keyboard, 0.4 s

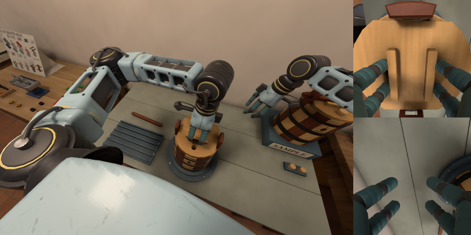R 330 410 329, -18 98 11, -50 0 -87, 36, tips 18 -26 131, 19 26 131, -19 26 131, -19 -25 131. L 79 381 203, 0 100 0, 35 0 94, 57, tips 18 36 131, 19 -37 131, -19 -37 131, -19 36 131. Base. Head 28 55. Camera 635, 0 82 57, 100 0 0

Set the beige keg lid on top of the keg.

L> f3 x15 thumb 1 -1 1 index -1 1 0 middle -1 0 -1 ring -1 0 0
